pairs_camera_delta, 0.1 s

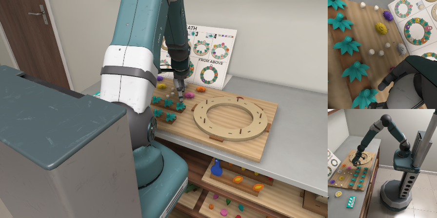R 72 -48 995, 12 94 33, 7 -34 94, 15, tips 15 25 124, 16 68 125, 6 43 74. Base. Camera 595, -3 -83 -56

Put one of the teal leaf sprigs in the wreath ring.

position x=-7 y=+3 z=+2 rotation rx=-0.1 ry=-0.4 rz=-0.3 grip=+1 index index_x=+0 index_y=+0 index_z=+0 middle middle_x=+0 middle_y=+0 middle_z=+0 | base forward=+0 left=+0 turn_left=+0.0
